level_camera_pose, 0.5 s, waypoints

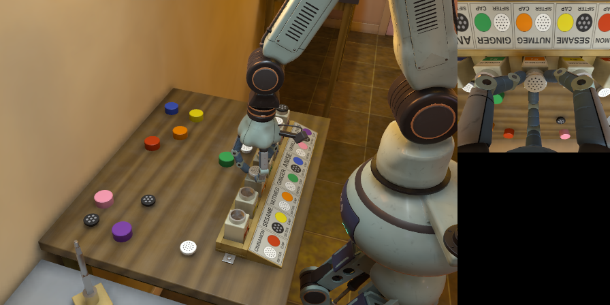R 85 630 750, 0 100 -1, -74 0 -67, 28, tips 0 -21 146, 21 13 145, -18 10 145. Base. Camera 1570, 2 61 79, 100 -4 0
R521657438500600499426500433028t500500500i500500500m500500500 B500500500

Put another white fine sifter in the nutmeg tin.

R521656438500600500426500433048t500487500i510506500m489507500
